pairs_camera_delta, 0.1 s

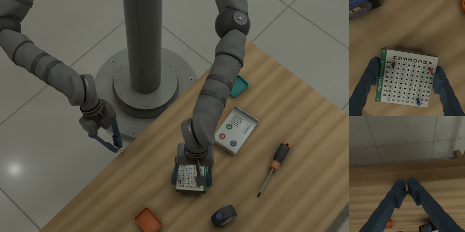R -183 92 1536, 30 66 69, 62 -68 38, 3. L 51 189 1482, -4 59 81, -100 -7 0, 89. Camera 1460, 3 -43 -90

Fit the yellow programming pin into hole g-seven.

R: position x=+7 y=-14 z=-19 rotation rx=-5.8 ry=-8.2 rz=-11.8 grip=-3 | L: position x=-2 y=-15 z=-11 rotation rx=+1.2 ry=-1.1 rz=-2.3 grip=-10
